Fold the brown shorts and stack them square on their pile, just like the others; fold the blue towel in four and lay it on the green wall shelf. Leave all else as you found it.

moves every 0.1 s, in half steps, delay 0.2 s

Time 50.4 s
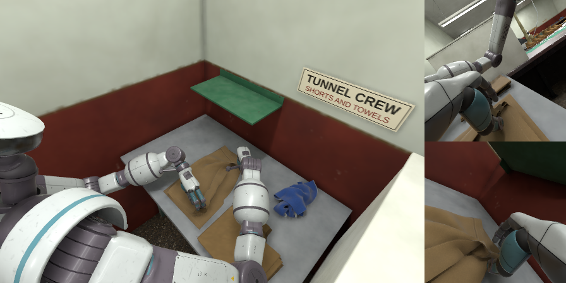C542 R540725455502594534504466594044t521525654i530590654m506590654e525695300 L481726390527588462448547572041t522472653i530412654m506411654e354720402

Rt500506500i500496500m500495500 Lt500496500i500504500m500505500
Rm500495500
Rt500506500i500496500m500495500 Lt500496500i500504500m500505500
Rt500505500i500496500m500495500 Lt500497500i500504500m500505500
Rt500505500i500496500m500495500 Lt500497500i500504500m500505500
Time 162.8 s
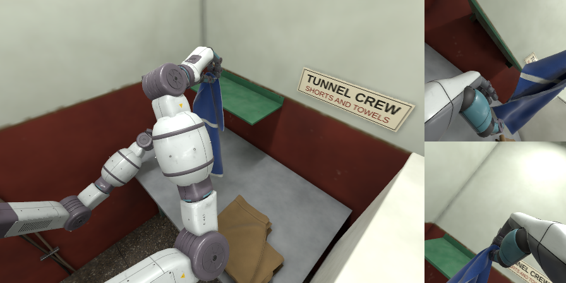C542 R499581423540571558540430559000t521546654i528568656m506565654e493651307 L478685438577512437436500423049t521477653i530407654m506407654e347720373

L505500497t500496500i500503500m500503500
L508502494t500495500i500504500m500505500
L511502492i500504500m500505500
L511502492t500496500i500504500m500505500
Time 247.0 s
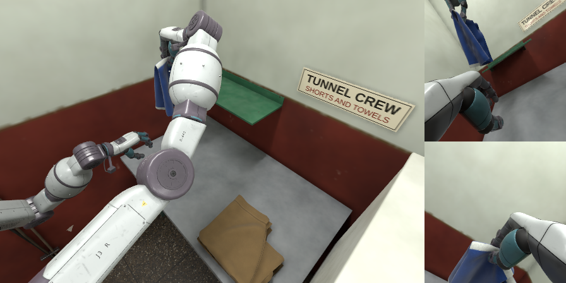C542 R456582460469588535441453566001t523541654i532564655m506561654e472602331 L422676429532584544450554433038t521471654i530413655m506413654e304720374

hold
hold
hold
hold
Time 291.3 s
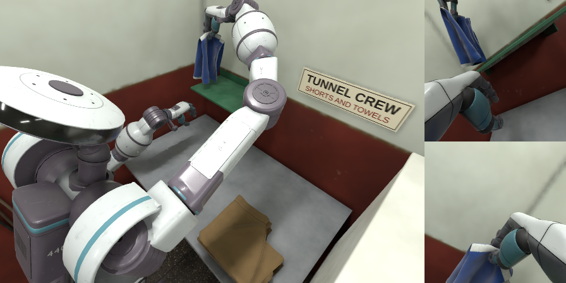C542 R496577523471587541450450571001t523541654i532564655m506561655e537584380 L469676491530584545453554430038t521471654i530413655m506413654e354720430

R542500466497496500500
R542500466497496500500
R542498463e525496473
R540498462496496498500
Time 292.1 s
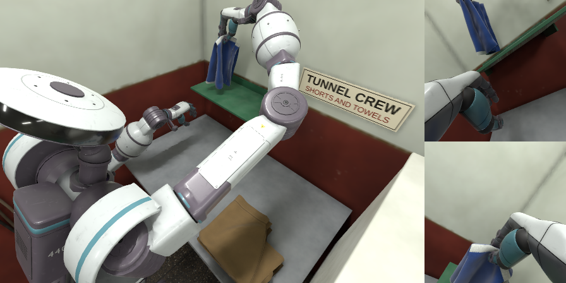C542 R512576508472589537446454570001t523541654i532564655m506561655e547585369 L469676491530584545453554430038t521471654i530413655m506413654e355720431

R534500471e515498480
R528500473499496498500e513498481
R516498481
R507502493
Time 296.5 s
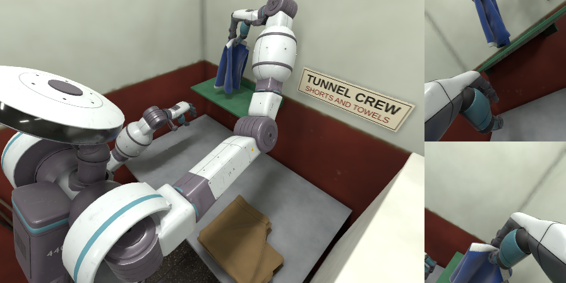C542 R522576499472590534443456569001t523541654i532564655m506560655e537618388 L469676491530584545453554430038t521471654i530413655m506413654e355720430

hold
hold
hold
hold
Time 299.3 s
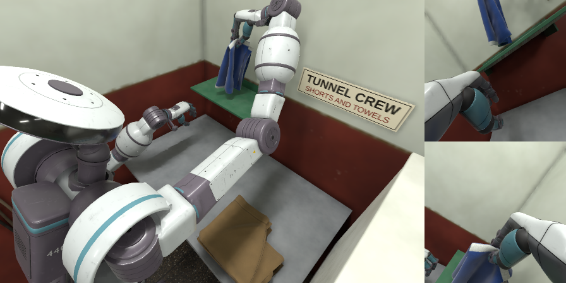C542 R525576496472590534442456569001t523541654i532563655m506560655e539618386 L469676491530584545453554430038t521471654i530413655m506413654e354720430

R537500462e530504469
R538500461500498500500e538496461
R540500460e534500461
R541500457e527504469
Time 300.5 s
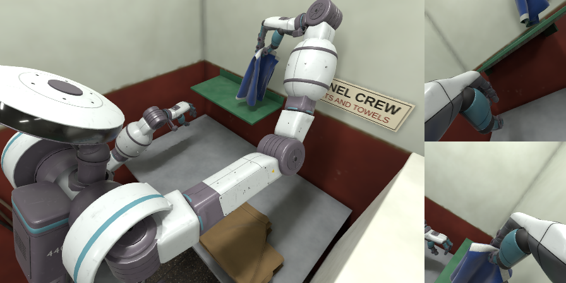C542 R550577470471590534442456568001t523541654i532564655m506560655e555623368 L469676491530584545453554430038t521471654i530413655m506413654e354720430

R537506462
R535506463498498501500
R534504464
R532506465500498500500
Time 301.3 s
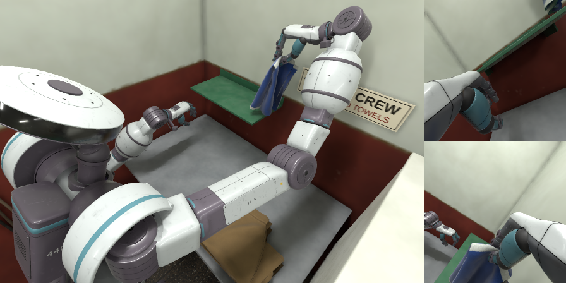C542 R564579455470589534441455567001t523541654i532564655m506560655e561626359 L469676491530584545453554430038t521471654i530413655m506413654e354720430

R523508477
R521508478500498500500
R519506479
R516506481
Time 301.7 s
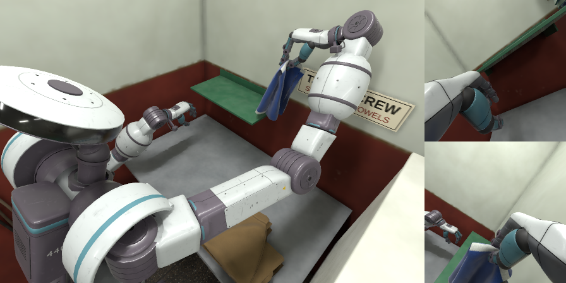C542 R569581449470589534440455566001t523541654i532564655m506560655e563627355 L469676491530584545453554430038t521471654i530413655m506413654e354720430

R513504484
R511504488
R507502493
hold
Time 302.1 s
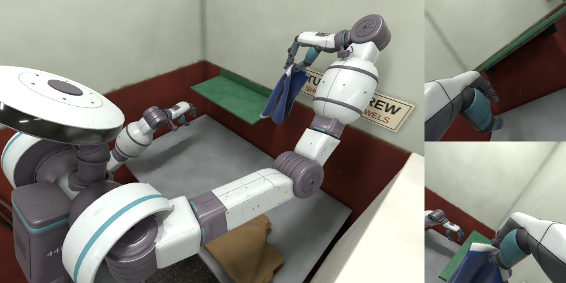C542 R573582445470589534440455566001t523541654i532564655m506560654e564628353 L469676491530584545453554430038t521471654i530413655m506413654e354720430

hold
hold
hold
hold
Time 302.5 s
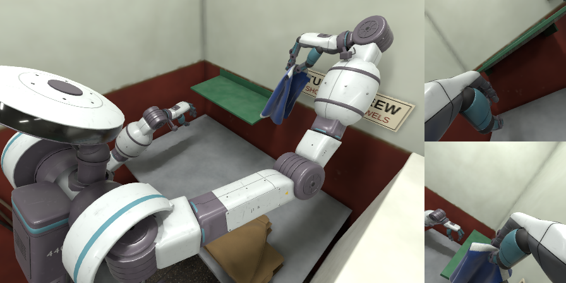C542 R574583444470589534440455566001t523541654i532564655m506560654e565628352 L469676491530584545453554430038t521471654i530413655m506413654e354720430

hold
hold
hold
hold
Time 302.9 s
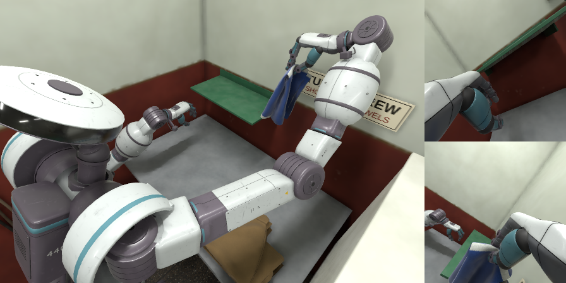C542 R574582444470589533440455566001t523541654i532564655m506560654e565628352 L469676491530584545453554430038t521471654i530413655m506413654e354720430

hold
hold
hold
hold
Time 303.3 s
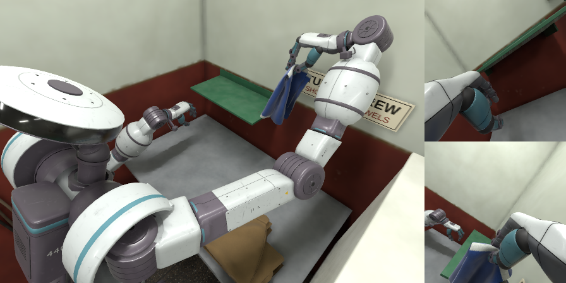C542 R574582444470589533440455566001t523541654i532564655m506560654e565628352 L469676491530584545453554430038t521471654i530413655m506413654e354720430

R502508496e506504491
R504516495499500498500
R505524494
R504526495497498500500
R505534497496498498500
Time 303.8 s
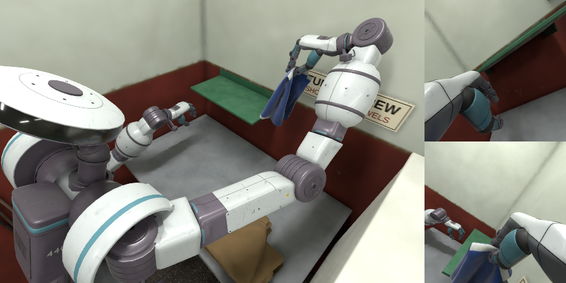C542 R574584444470590533440455566001t523541654i532564655m506560654e565629351 L469676491530584545453554430038t521471654i530413655m506413654e354720430

R503536498496500498500
R502540496496500498500
R502544496497500495500
R500550497497500495500
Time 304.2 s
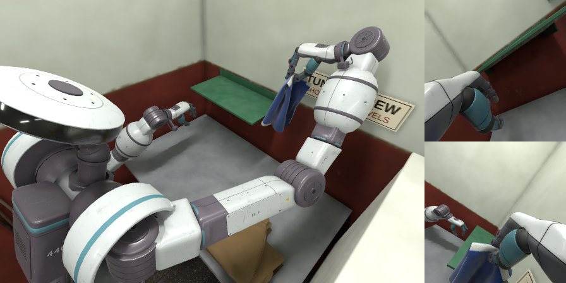C542 R575592443471591531439458567001t523541654i532564655m506560654e566633349 L469676491530584545453554430038t521471654i530413655m506413654e355720430

R499552498495500496500
R498556501
R496556505496498498500
R496558505495498496500
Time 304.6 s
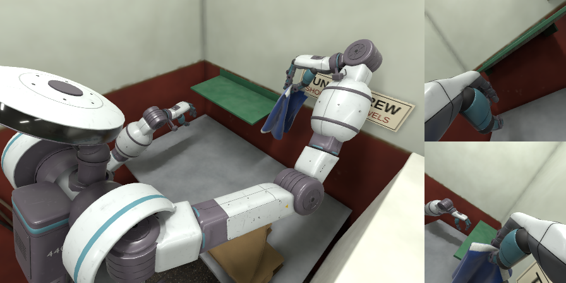C542 R575602442474592528438462568001t523540654i532563655m506560654e566640347 L469676491530584545453554430038t521471654i530413655m506413654e355720430

R493556505495500496500
R492554506497500495500
R492552506497500495500
R493548507495500496500
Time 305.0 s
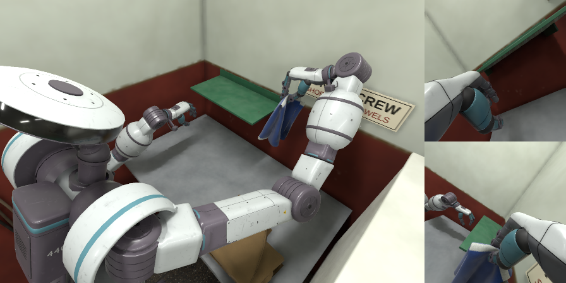C542 R574614443476594526437465569001t523540654i532563655m506560654e565647345 L469676491530584545453554430038t521471654i530413655m506413654e355720430

R491546509495500496500
R490540510
R490536510498500497500
R491532509496500498500
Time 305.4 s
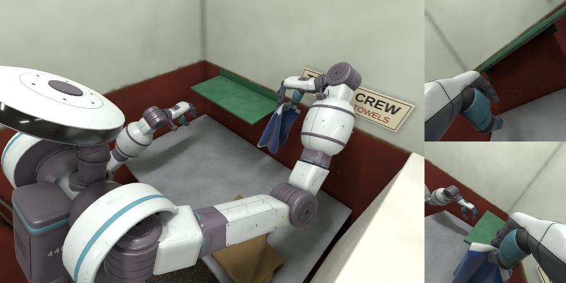C542 R573625445479595523436469570001t523540654i532563655m506560654e564653343 L469676491530584545453554430038t521471654i530413655m506413654e355720430

R491526509495500496500
R491522509
R491516509498498497500
R493512507
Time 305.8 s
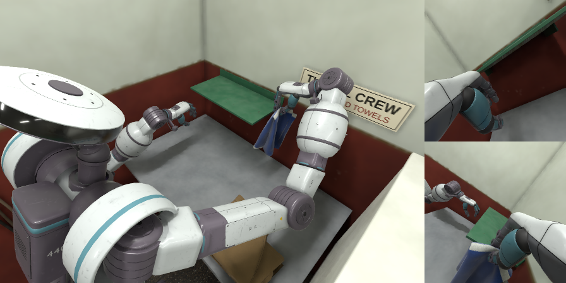C542 R571631447481596520435472571001t523540654i532563655m506560654e563657343 L469676491530584545453554430038t521471654i530413655m506413654e355720430

R493508507498500497500
R493506507
R493502507498500497500
R491502509496500498500
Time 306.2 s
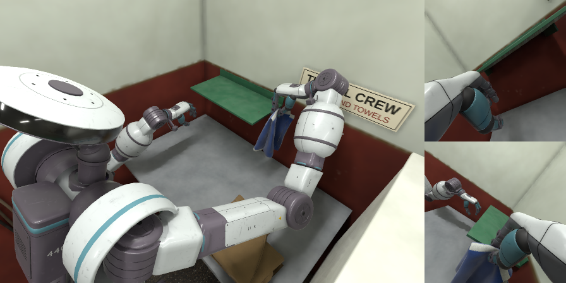C542 R570634448483597519435474571001t523540654i532563655m506560654e563658344 L469676491530584545453554430038t521471654i530413655m506413654e355720430

R489504512495500496500
R488506514
R486504515497500495500
R484502516497500495500
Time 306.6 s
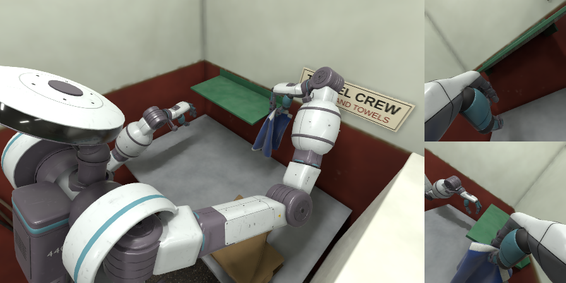C542 R568635450485597516434478572001t523540654i532563655m506560654e562657345 L469676491530584545453554430038t521471654i530413655m506413654e355720430

R484502519495500496500
R482504520495500496500e498488511
R481504521494500495500
R479502522495500493500
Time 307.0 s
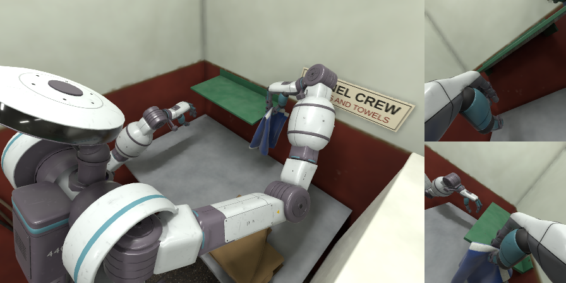C542 R565635454487598513434481573001t523540654i532563655m506560654e561656348 L469676491530584545453554430038t521471654i530413655m506413654e355720430

R477502523497500495500
R477502523495500496500
R478502525494500495500
R477502526495500493500
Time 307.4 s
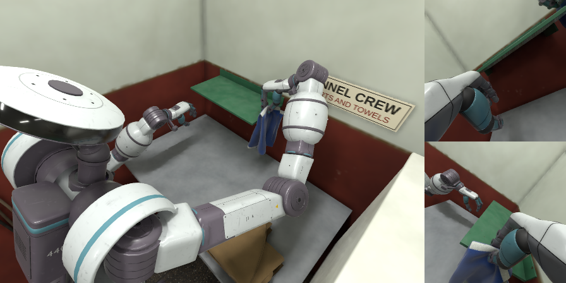C542 R560636458491599510433486573001t523540654i532563655m506560654e560654351 L469676491530584545453554430038t521471654i530413655m506413654e355720430

R477502526497500495500
R477504523495500496500
R477502523
R479502522498500497500
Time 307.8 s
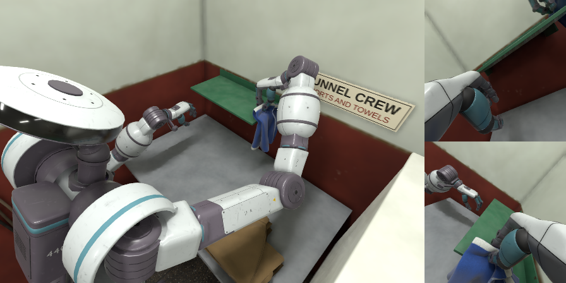C542 R556637463494600506433492574001t523540654i532563655m506560654e558651356 L469676491530584545453554430038t521471654i530413655m506413654e355720430

R481502521497500495500
R484500519
R485500518498500497500
R492500510499500498500
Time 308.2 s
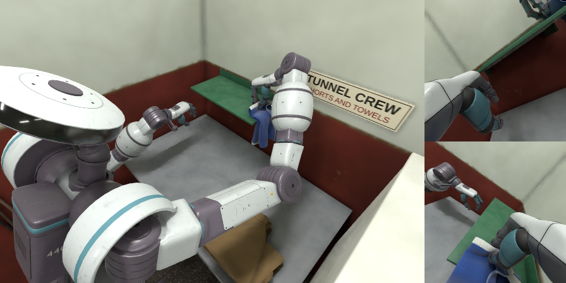C542 R552637467497600504433495574001t523540654i532563655m506560654e556649360 L469676491530584545453554430038t521471654i530413655m506413654e355720430

hold
hold
hold
hold
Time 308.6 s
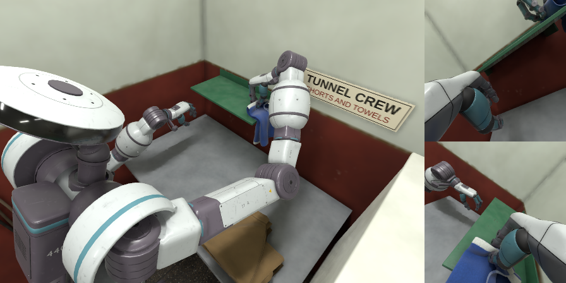C542 R550637469498600502433497574001t523540654i532563655m506560654e555648363 L469676491530584545453554430038t521471654i530413655m506413654e355720430

hold
hold
hold
hold
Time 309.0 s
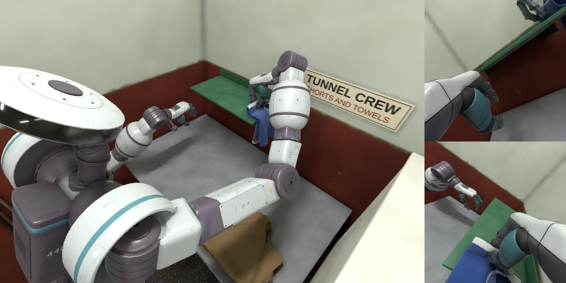C542 R551637469498600503433497574001t523540654i532563655m506560654e555648362 L469676491530584545453554430038t521471654i530413655m506413654e355720430

hold
hold
hold
hold
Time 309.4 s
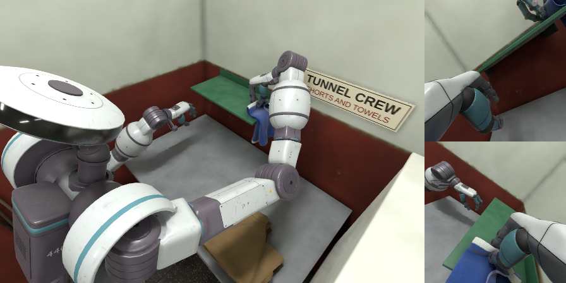C542 R551637469498600503433497574001t523540654i532563655m506560654e555648362 L469676491530584545453554430038t521471654i530413655m506413654e355720430

hold
hold
hold
hold
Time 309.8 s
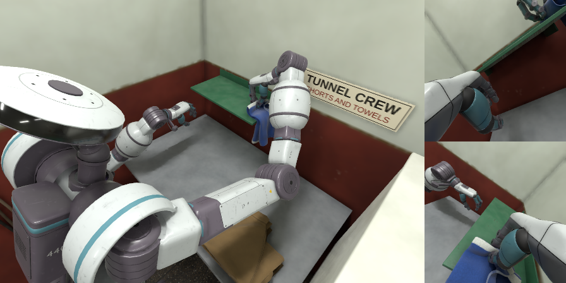C542 R551637469498600503433497574001t523540654i532563655m506560654e555648362 L469676491530584545453554430038t521471654i530413655m506413654e355720430

hold
hold
hold
hold
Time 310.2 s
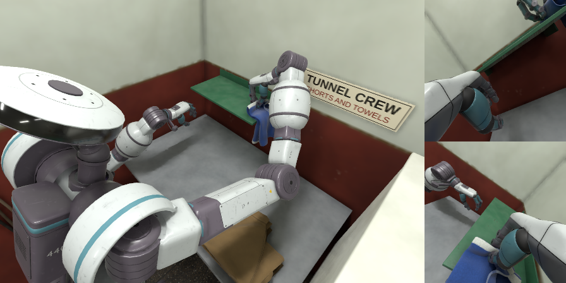C542 R551637469498600503433497574001t523540654i532563655m506560654e555648362 L469676491530584545453554430038t521471654i530413655m506413654e355720430

hold
hold
hold
hold
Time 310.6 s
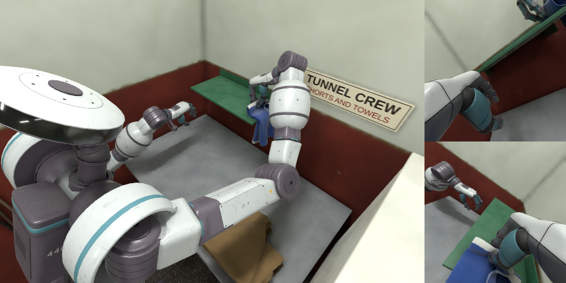C542 R551637469498600503433497574001t523540654i532563655m506560654e555648362 L469676491530584545453554430038t521471654i530413655m506413654e355720430

hold
hold
R498502504
R495502506
R492500510499500498500
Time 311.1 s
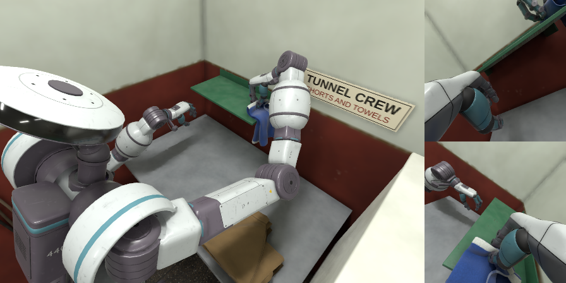C542 R551637469498600503433497574001t523540654i532563655m506560654e555648362 L469676491530584545453554430038t521471654i530413655m506413654e355720430

R492500510
R492500513499500498500
R492502513497500500500
R490500514497500500500
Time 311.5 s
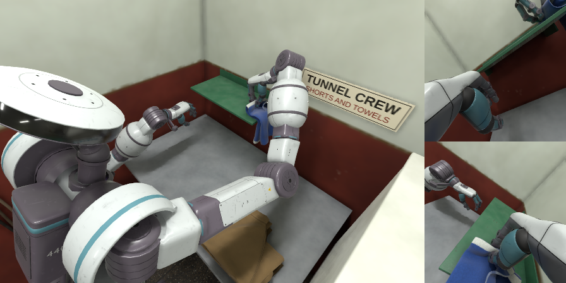C542 R549637471499600502433498574001t523540654i532563655m506560654e555648364 L469676491530584545453554430038t521471654i530413655m506413654e355720430

R489502515498500497500
R487502516
R487500516499500498500
R487500519497500500500
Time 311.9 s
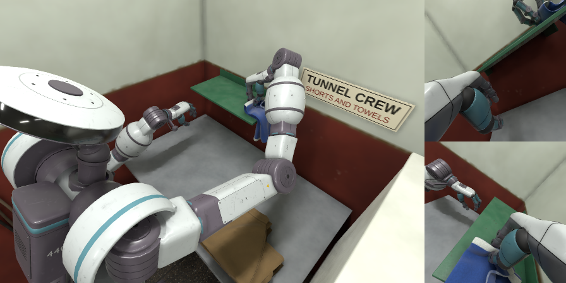C542 R548637473500600500433500574001t523540654i532563655m506560654e553646366 L469676491530584545453554430038t521471654i530413655m506413654e355720430

R485500520498500497500
R485502520498500497500
R483502521498500497500
R482502523
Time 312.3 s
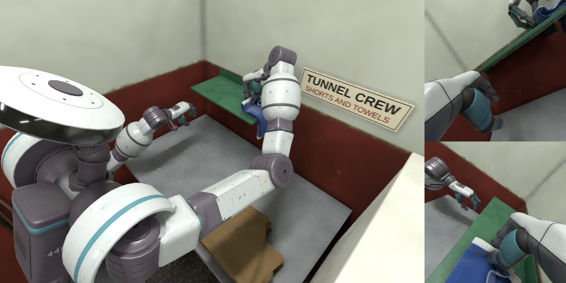C542 R545637478502600498433502574001t523540654i532563655m506560654e551644370 L469676491530584545453554430038t521471654i530413655m506413654e355720430

R482500523499500498500
R483500524498500497500e495476511
R480500527498500497500e500466507
R478500525498500497500e496470512
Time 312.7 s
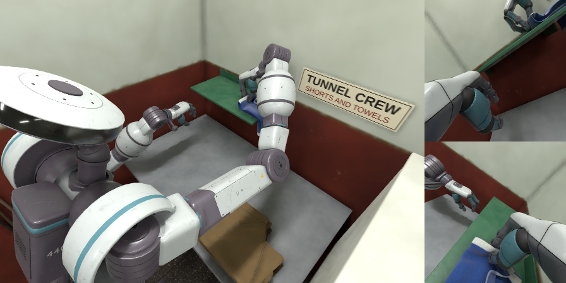C542 R541637482503600497433504574001t523540654i532563655m506560654e548642374 L469676491530584545453554430038t521471654i530413655m506413654e355720430

R477502526e495474513
R476502529499500498500e495470511
R478500528499500498500
R477500526499500498500
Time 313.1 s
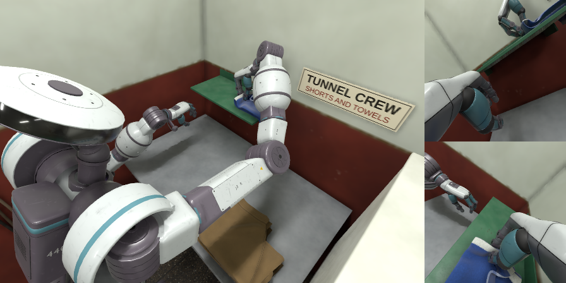C542 R537638488505600495433507574001t523540654i532563655m506560654e547636376 L469676491530584545453554430038t521471654i530413655m506413654e355720430

R475502527498500497500
R475500530498500497500
R475500530498500497500
R473502528
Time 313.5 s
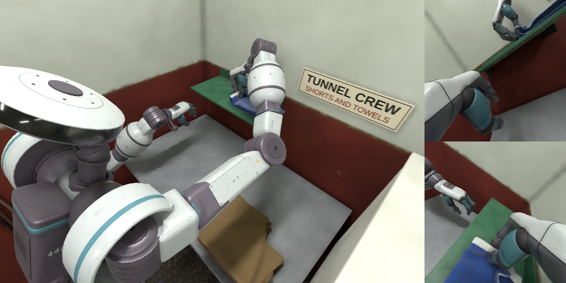C542 R532638493507600493433510574001t523540654i532563655m506560654e544631380 L469676491530584545453554430038t521471654i530413655m506413654e355720430

R475502527499500498500
R475502527498500497500
R473500528498500497500
R473500528
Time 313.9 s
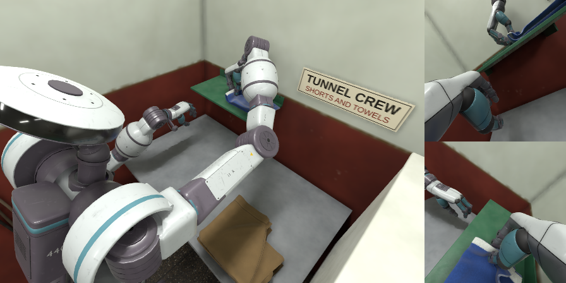C542 R527638499508599491433512573001t523540654i532563655m506560654e539629386 L469676491530584545453554430038t521471654i530413655m506413654e355720430

R475502527499500498500
R475502527498500497500
R477500526
R477498526499500498500
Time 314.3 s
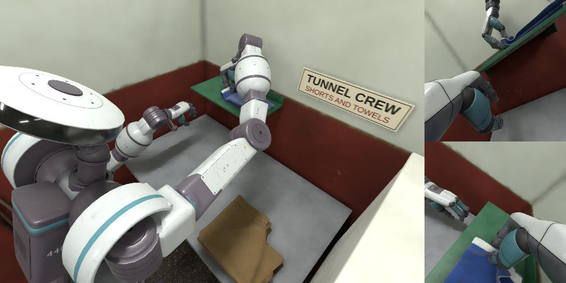C542 R521638505509599489433514573001t523540654i532563655m506560654e533625391 L469676491530584545453554430038t521471654i530413655m506413654e355720430

R478502525499500498500
R479502522499498498500e477476516
R482500520e482474513
R483498517499500498500e482474510
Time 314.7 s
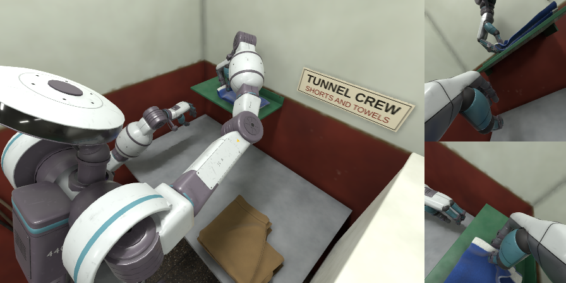C542 R517638510510599488433516573001t523540654i532563655m506560654e526622396 L469676491530584545453554430038t521471654i530413655m506413654e355720430

R484502516e484480509
R491500511e489488505
hold
hold
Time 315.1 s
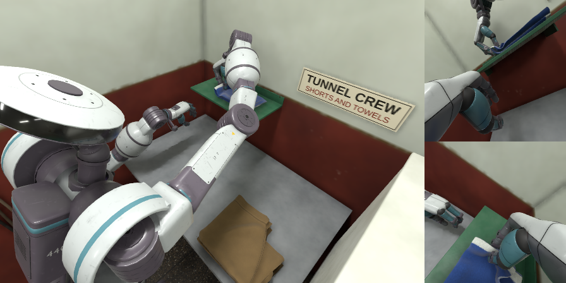C542 R513638513511599487434517573001t523540655i532563655m506560654e522616399 L469676491530584545453554430038t521471654i530413655m506413654e355720430

hold
hold
R497500502i496481492
R495500503t500521492i497492496m500502498e500492500
